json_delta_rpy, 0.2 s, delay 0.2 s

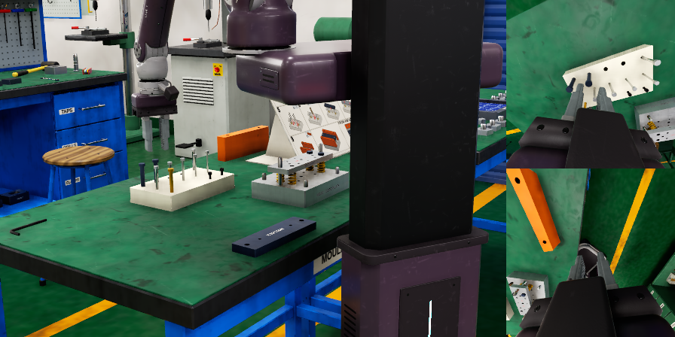R 329 -452 179, 1 0 -100, -63 -78 -1, 26. L 496 263 126, 0 0 -100, 1 -100 0, 28. Base. Camera -1123 713 487, 89 -38 -25, -40 -92 -2

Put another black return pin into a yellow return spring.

{"left": {"position": {"x": 0.0, "y": -0.4, "z": 0.1}}}
